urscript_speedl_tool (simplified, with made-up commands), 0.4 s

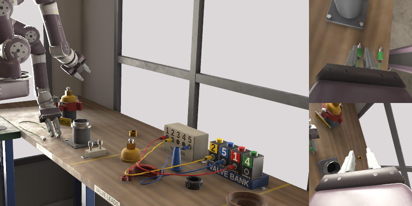R -301 325 1917, 31 56 77, 62 -73 29, 36. L -436 613 1947, 39 77 -51, -79 0 -61, 22. Base. Camera 631, 1 23 97, 100 -3 0

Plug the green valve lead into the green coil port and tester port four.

right: speedl(in_tool([0.000, 0.000, 0.000, 0.00, 0.00, 0.00]), a=5)
right: rq_move(156)
left: speedl(in_tool([0.001, -0.002, 0.000, -0.01, 0.00, 0.00]), a=5)
left: rq_move(254)
set_base([0.000, 0.000, 0.000])
